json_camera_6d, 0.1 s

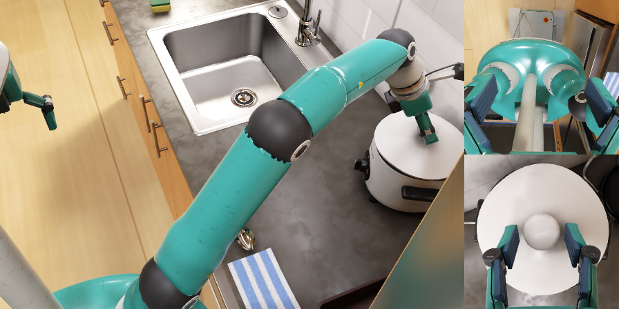R 399 -58 959, 52 53 67, 4 77 -63, 54. L -345 -32 753, 0 63 77, 93 -29 24, 96. Camera 906, 0 -63 -77
{"right": {"position": [0.399, -0.058, 0.959], "rotation": [0.855, -0.352, -0.381, 0.035, 0.773, -0.633], "gripper": 0.054}, "left": {"position": [-0.345, -0.032, 0.753], "rotation": [-0.377, -0.716, 0.588, 0.926, -0.294, 0.235], "gripper": 0.096}}

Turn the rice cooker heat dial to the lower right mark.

{"right": {"position": [0.379, -0.068, 0.950], "rotation": [0.855, -0.355, -0.378, 0.035, 0.767, -0.640], "gripper": 0.054}, "left": {"position": [-0.346, -0.032, 0.752], "rotation": [-0.377, -0.716, 0.587, 0.926, -0.295, 0.235], "gripper": 0.096}}
